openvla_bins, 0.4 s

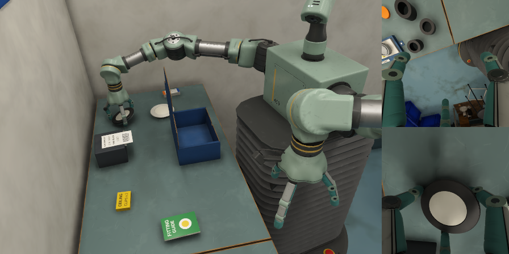R -307 -43 1393, 7 80 60, 99 2 -14, 89, tips 0 -56 147, 44 24 146, -45 25 146. L 236 160 696, 7 80 60, -35 -54 76, 142, tips 0 82 147, 71 -41 147, -71 -41 147. Base. Camera 796, -7 -80 -60

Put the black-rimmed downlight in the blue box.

142 82 100 129 138 135 154 128 127 128 129 130 128 127 130 128 128 128 128 128 128 128 255 128 128 128 128 128 128 128 128 128 128 128 128
